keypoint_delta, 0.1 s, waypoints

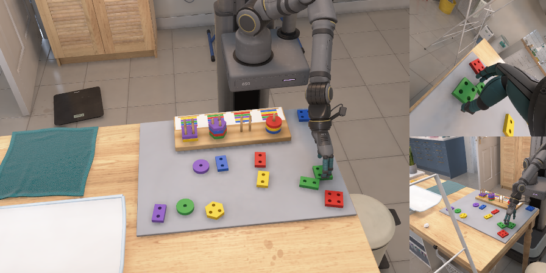R 302 1013 881, 0 100 0, 5 0 -100, 66, tips 12 0 104, 18 78 106, 3 78 105. Base. Camera 1813, -4 70 71, 100 5 0

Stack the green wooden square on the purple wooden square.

R503506499500501500500500500t500500500i500500500m500500500 B500500500
